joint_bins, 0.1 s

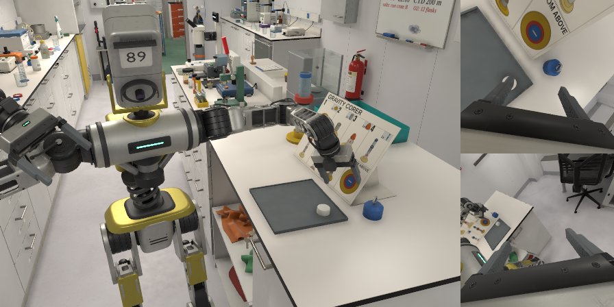R joints 52 71 19 138 -55 94 40, 254 -208 366, 50 62 -61, 63 -74 -24, 110. L joints 116 106 -106 122 -118 105 136, 283 542 138, 6 44 -89, 81 50 30, 90. Torso joints 467. Base. Camera 1044 -176 726, -82 37 -45, 42 91 -2

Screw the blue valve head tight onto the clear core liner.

128 128 128 128 128 128 128 255 128 125 127 116 133 125 134 208 128 128 128 128
